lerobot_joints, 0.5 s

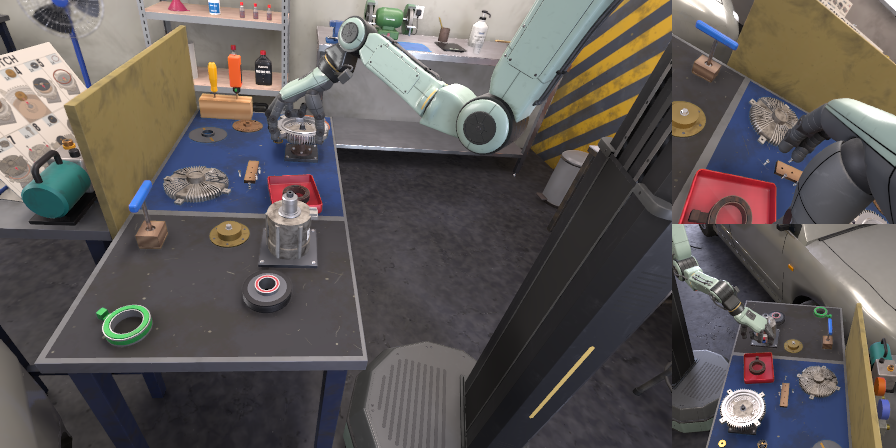R joints 30 7 102 22 -79 -35, 565 -171 196, 0 2 -100, 99 12 0, 90, tips 20 1 149, 30 111 150, 8 111 150, -13 48 79. Torso joints 837. Base. Camera 291 645 582, 14 -78 -61, -96 -25 9
{"j1.pos": 29.8, "j2.pos": 6.9, "j3.pos": 101.7, "j4.pos": 22.2, "j5.pos": -78.9, "j6.pos": -34.8, "grip.pos": 78, "thumb_x.pos": 19.6, "thumb_y.pos": 1.4, "thumb_z.pos": 148.8, "index_x.pos": 30.5, "index_y.pos": 111.0, "index_z.pos": 150.4, "middle_x.pos": 8.2, "middle_y.pos": 110.5, "middle_z.pos": 150.0, "ring_x.pos": -13.4, "ring_y.pos": 48.1, "ring_z.pos": 79.3, "t1.pos": 836.6, "forward.pos": 0.0, "left.pos": 0.0, "turn_left.pos": 0.0}

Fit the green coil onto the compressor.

{"j1.pos": 21.6, "j2.pos": 11.0, "j3.pos": 103.7, "j4.pos": 27.4, "j5.pos": -88.7, "j6.pos": -41.9, "grip.pos": 79, "thumb_x.pos": 19.6, "thumb_y.pos": 0.9, "thumb_z.pos": 148.9, "index_x.pos": 30.5, "index_y.pos": 112.1, "index_z.pos": 150.4, "middle_x.pos": 8.2, "middle_y.pos": 111.5, "middle_z.pos": 150.0, "ring_x.pos": -13.4, "ring_y.pos": 48.1, "ring_z.pos": 78.8, "t1.pos": 836.6, "forward.pos": 0.1, "left.pos": 0.0, "turn_left.pos": 0.0}
